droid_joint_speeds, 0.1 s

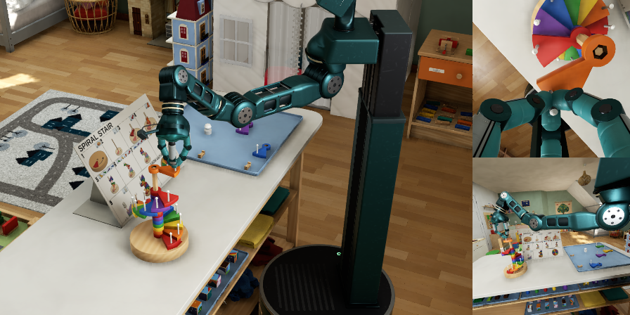R joints -33 82 53 31 -108 142, 548 362 317, 1 -5 -100, -5 -100 5, 0, tips 0 -6 152, 7 4 152, -7 4 152. Torso joints 506. Base. Camera 426 1989 1327, -3 -85 -52, -100 3 1

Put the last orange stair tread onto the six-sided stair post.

[0.00, -0.02, 0.04, 0.00, -0.02, 0.01, 1.00, 0.000, 0.000, 0.000, 0.000, 0.000, 0.000, 0.000, 0.000, 0.000, 0.000, 0.000, 0.000, 0.00]
